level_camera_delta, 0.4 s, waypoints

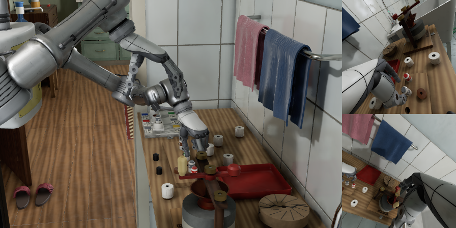R -47 324 1034, 0 100 0, 100 0 -4, 104, tips 9 -10 133, 25 112 135, 7 113 135, -11 113 131. L 70 637 1314, 0 100 0, -67 0 74, 22, tips 14 -24 134, 16 -78 136, 7 -46 80, -11 -44 71. Base. Camera 1492, 0 35 94, 100 0 0

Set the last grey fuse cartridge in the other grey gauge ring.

R500500500 L500506501500500500496t501497500i500504500m500500500r500500499 B500500500
